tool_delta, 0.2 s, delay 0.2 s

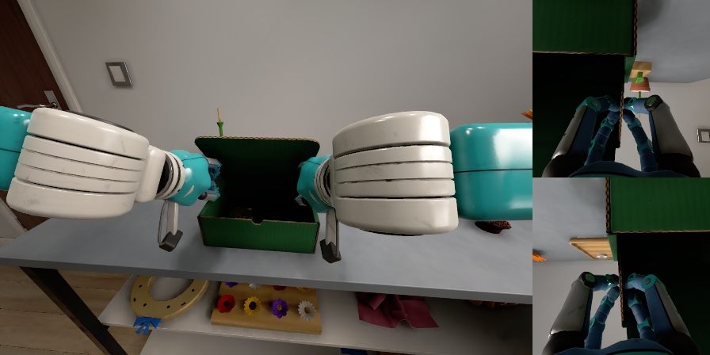R 89 169 293, 2 53 85, -67 -63 41, 8, tips 0 -12 120, 7 0 119, 0 9 120, -10 0 120. L -115 168 309, 11 52 85, -72 63 -29, 7, tips 0 11 121, 8 0 119, 0 -9 120, -9 0 119. Base. Head 8 27. Camera 302, 0 46 89, 100 0 0

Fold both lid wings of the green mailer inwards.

R500498502501500499520t500490501i515500502m500512501r488500501 L500501501500500500493t500498499i494500496m500504498r507500497 B500500500 E500500
